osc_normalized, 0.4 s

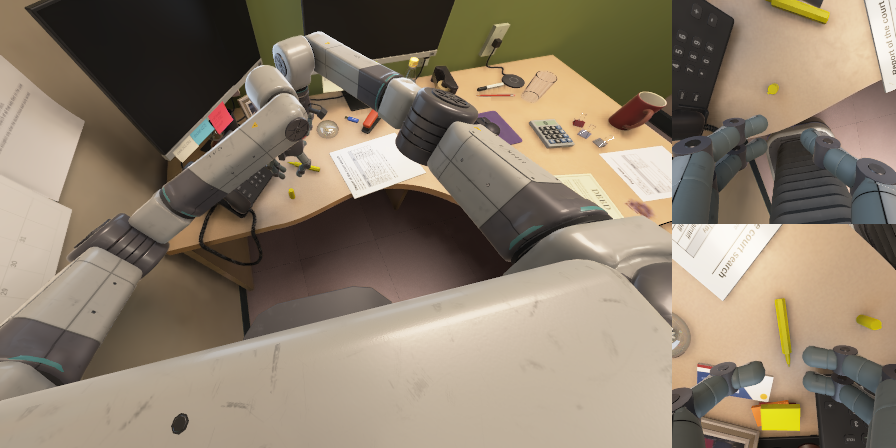R 684 -52 141, -1 0 -100, -83 55 0, 29, tips 0 -24 129, 12 23 131, -12 23 131. L 532 7 172, 8 0 -100, -26 -97 -2, 29, tips 0 24 146, 12 -22 147, -12 -22 147. Head -13 59. Camera 97 -16 669, 44 -12 -89, -22 -97 2

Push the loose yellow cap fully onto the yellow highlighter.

[0.045, 0.100, -0.060, 0.007, -0.002, 0.113, 0.53, 0.000, 0.000, 0.000, 0.000, 0.000, 0.000, 0.000, 0.000, 0.000, -0.009, -0.005, -0.004, 0.000, 0.000, 0.000, 0.54, 0.000, 0.000, 0.000, 0.000, 0.000, 0.000, 0.000, 0.000, 0.000, 0.000, 0.000]
